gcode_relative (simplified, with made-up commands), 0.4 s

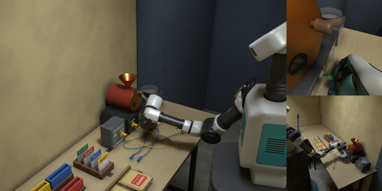R 525 -489 862, 48 -1 -88, -33 -93 -17, 2, tips 18 34 106, 19 57 108, 7 45 63, -10 43 56, -22 42 51. Base. Camera 224 895 1782, 19 -86 -47, -98 -22 0

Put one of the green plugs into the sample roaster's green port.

G91 G1 X3.8 Y-1.5 Z-0.2 A0.0 B0.0 C0.0 S0.0
